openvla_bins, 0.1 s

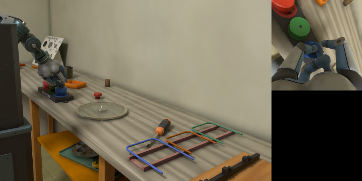R -380 -31 1243, 28 67 68, 85 16 -51, 0, tips 0 -9 156, 33 0 157, 0 9 157, 24 0 98. Base. Camera 370, 4 -97 -24

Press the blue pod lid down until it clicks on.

128 128 128 128 128 128 3 128 128 128 128 128 128 128 128 128 128 128 128 128 128 128
